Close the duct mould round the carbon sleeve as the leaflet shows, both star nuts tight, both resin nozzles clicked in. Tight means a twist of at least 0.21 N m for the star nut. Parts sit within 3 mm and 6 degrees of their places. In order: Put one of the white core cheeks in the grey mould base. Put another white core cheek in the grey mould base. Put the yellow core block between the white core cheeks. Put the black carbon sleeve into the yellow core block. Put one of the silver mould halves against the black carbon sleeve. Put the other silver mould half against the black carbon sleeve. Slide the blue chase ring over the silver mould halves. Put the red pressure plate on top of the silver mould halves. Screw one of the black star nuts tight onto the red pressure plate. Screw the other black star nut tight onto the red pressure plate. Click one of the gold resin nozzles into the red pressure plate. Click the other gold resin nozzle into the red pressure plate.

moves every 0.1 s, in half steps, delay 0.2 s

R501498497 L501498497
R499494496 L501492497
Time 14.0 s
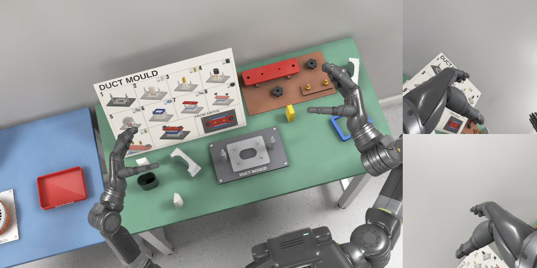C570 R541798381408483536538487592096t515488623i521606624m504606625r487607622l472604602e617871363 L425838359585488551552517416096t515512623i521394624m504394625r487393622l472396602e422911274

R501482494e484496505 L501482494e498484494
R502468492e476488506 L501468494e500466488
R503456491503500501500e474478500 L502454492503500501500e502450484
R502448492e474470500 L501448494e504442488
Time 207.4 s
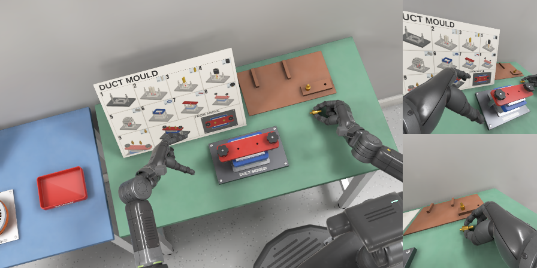C570 R553905409429563531527485595001t513533624i522555626m506543565r490541557l479540552e646881326 L450875366572567518524500403096t515511623i524398625m506395625r490460566l479461559e440853259

Rm500501499r499502499
R500492500500498500500i500491497
R500498500
Rt500510497
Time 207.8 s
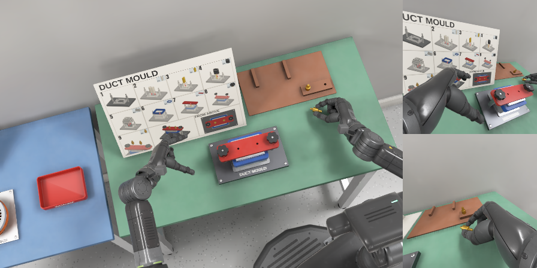C570 R553901409429563531527485595004t519532625i516556626m506545563r490542556l478541551e647880327 L450875366572567518524500403096t515511623i524398625m506395625r490460566l479461559e440853259

hold
R500490500499496496500
R499474503498488489500
R488454496500476478500
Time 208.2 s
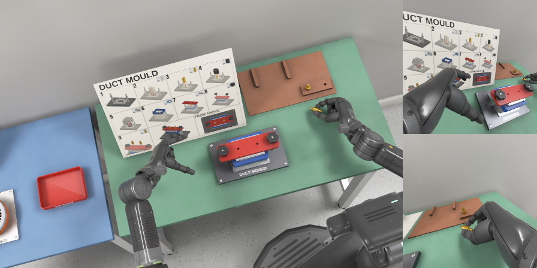C570 R553901409429563530526485595004t519532625i516557626m506545562r489543556l478542550e647880328 L450875366572567518525500403096t515511623i524398625m506395625r490460566l479461559e440853259

R469444485504464466500t499510497i502490496
R447442470512456456500
R434442461519452449500t499511497i502489496
R427446454524452449500t499514495i502487495
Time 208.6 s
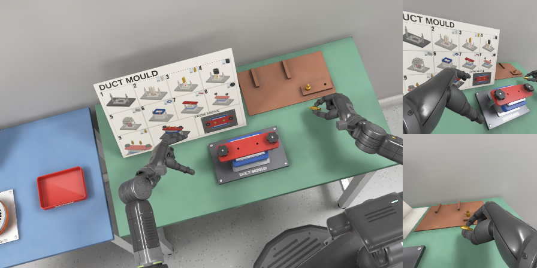C570 R551894408434572521510481598003t519532625i516557626m506545562r489543556l478542550e651872341 L450875366572567518525500403096t515511623i524398625m506395625r490460566l479461559e440853259

R426446453525452450500t500516495i502485494
R423448452523452451500t501517494i503483493
R423448452525450450500t501519493i503481492e405484581
R423448452525450450500t501520493i504480492
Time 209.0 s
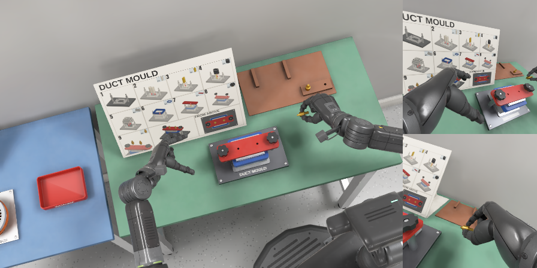C570 R538885399457589515471470591003t517533624i516556626m506545562r489543556l478542550e643867359 L450876366572567518525500403096t515511623i524398625m506395625r490460566l479461559e440853259

R426448453525452450500
R424450449525452450500
R424450449525452450500
R426452448523450451500t500517494i503483493
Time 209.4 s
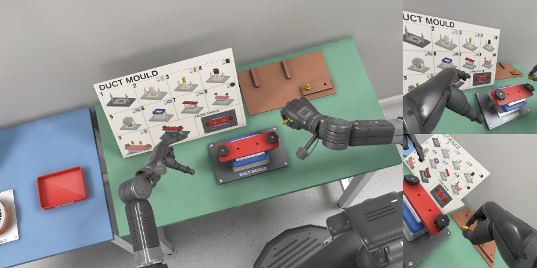C570 R524875390483596521434473570002t517533624i516556626m507545562r489543556l478542550e622864374 L450876366572567518525500403096t515511623i524398625m506395625r490460566l479461559e440853259

R429454449524450453500t500515495i502485494
R435472452527452454500t500513496i502487495
R447500458530452459500t500511497i502489496
R463530469530458469500t500509497i502491497
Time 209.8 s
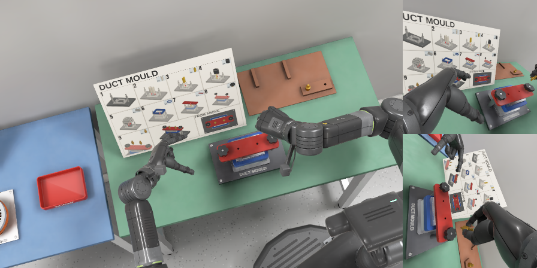C570 R510866381505593536409490540003t517533624i516556626m507545562r489543556l478542550e596856382 L450876366572567518524500403096t515511623i524398625m506395625r490460566l479461559e440853259

R485550484524466482500t500510497i502490497e497498502
R497552492519476492500t500512496i502488496e516506502
R505542497512484497500t500515495i502486494
R503528498507490500500t500509497i501490496
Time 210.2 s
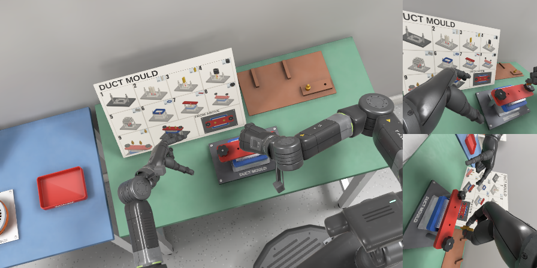C570 R502870375513582556401507512003t517532624i517556626m507545562r489543556l478542550e584851383 L450876366572567518525500403096t515511623i524398625m506395625r490460566l479461559e440853259

R502516499504494499500i501491497
R502512499503496501500
R503506498
R504504499501498502500
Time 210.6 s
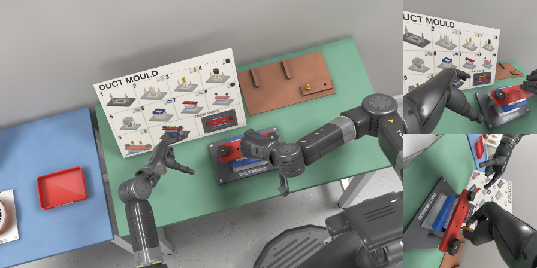C570 R502877375509577563400508504003t517532624i516556626m507545562r489543556l478542550e587853383 L450876366572567518524500403096t515511623i524398625m506395625r490460566l479461559e440853259

hold
R503500501502500499500
hold
hold
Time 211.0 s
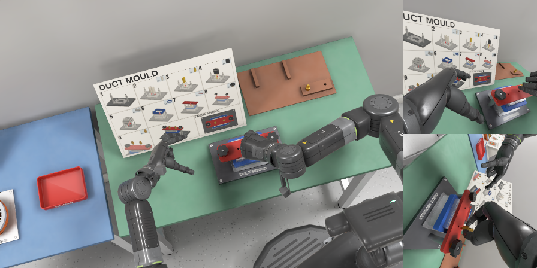C570 R502878375508577564400508503003t517533624i516557626m507545562r489543556l478542550e588853383 L450876366572567518525500403096t515511623i524398625m506395625r490460566l479461559e440853259

hold
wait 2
R504498499
R506496498
hold
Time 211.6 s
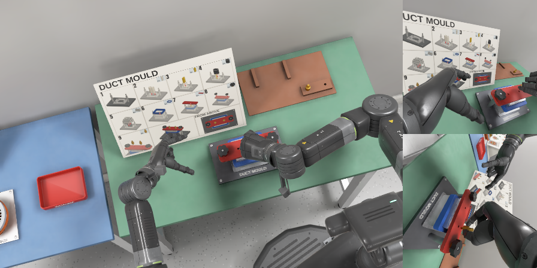C570 R502878375509576564400508503003t517533624i516557626m507545562r489543556l478542550e588853383 L450876366572567518525500403096t515511623i524398625m506395625r490460566l479461559e440853259

hold
hold
R503500498501500509500
R505502497501500516500
R507502496502500518500
